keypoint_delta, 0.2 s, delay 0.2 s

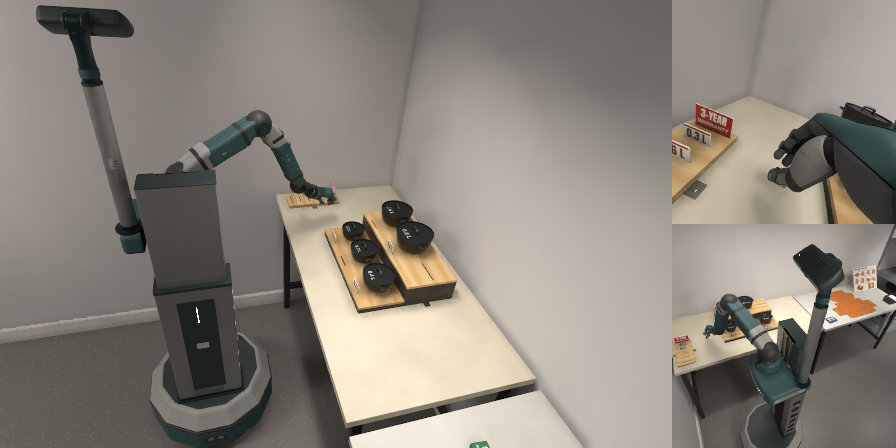R 24 1050 1695, 9 89 44, 96 -20 19, 14, tips 15 32 125, 21 61 126, 4 61 125. Base. Camera 1151, 4 57 82, 100 -7 0

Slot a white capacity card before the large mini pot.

R500500500505499500496501498t500500500i500499500 B610500500
